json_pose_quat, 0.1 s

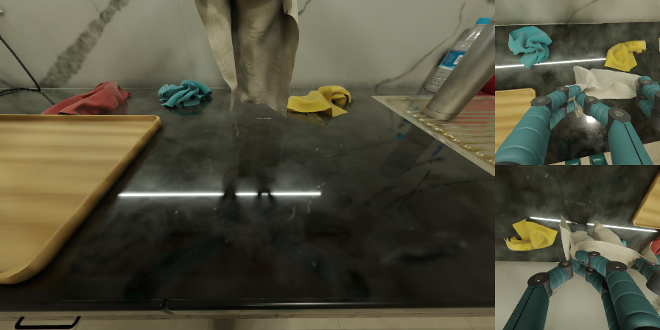R 565 -57 1113, 29 14 -95, -20 98 8, 0, tips 0 -4 146, 12 5 146, -12 2 147. L 561 59 1113, 29 -14 -95, -15 -98 10, 0, tips 0 6 144, 12 -3 147, -12 -4 145. Base. Head 0 42. Camera 192 0 1052, 74 0 -67, 0 -100 0
{"right": {"position": [0.565, -0.057, 1.113], "rotation": [0.154, -0.094, 0.982, 0.058], "gripper": 0.000, "thumb": [0.000, -0.004, 0.146], "index": [0.012, 0.005, 0.146], "middle": [-0.012, 0.002, 0.147]}, "left": {"position": [0.561, 0.059, 1.113], "rotation": [0.062, 0.985, -0.064, 0.151], "gripper": 0.000, "thumb": [0.000, 0.006, 0.144], "index": [0.012, -0.003, 0.147], "middle": [-0.012, -0.004, 0.145]}, "base": [0.000, 0.000, 0.000], "head": [-0.001, 0.734]}

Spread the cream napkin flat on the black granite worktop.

{"right": {"thumb": [0.000, 0.016, 0.134], "index": [0.012, -0.010, 0.139], "middle": [-0.012, -0.015, 0.138]}, "left": {"thumb": [0.000, -0.030, 0.118], "index": [0.012, 0.029, 0.126], "middle": [-0.012, 0.023, 0.128]}}
